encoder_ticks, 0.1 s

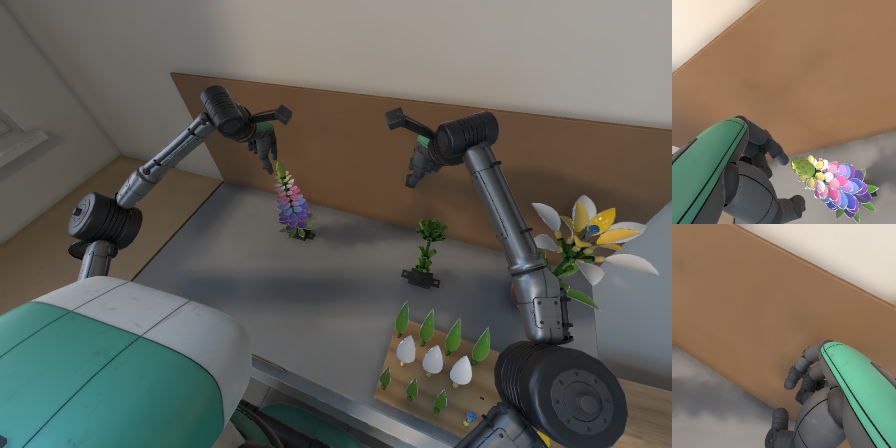R joints 115 40 -75 76 89 -74 35, 654 -140 318, -4 31 -95, 99 14 0, 11, tips 17 28 106, 17 66 108, 6 43 74, -10 40 66, -21 39 59. L joints 112 38 -68 87 62 -102 60, 617 190 310, -1 -1 -100, -94 -34 1, 22, tips 15 -21 125, 15 -73 126, 6 -43 74, -10 -40 66, -21 -39 59. Torso joints 172. Base. Camera 158 -228 761, 56 32 -76, 39 -91 -10
3357,2504,1194,2910,3061,1207,2452,11,17,28,106,17,66,108,6,43,74,-10,40,66,-21,39,59,3321,2482,1270,3039,2749,889,2730,22,15,-21,125,15,-73,126,6,-43,74,-10,-40,66,-21,-39,59,172,0,0,2048

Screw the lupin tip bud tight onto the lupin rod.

3356,2504,1194,2910,3060,1208,2452,12,17,28,106,17,66,108,6,43,74,-10,40,65,-21,39,59,3324,2539,1286,3151,2786,843,2777,22,15,-20,125,15,-73,126,6,-43,74,-10,-40,66,-21,-40,59,172,0,0,2048
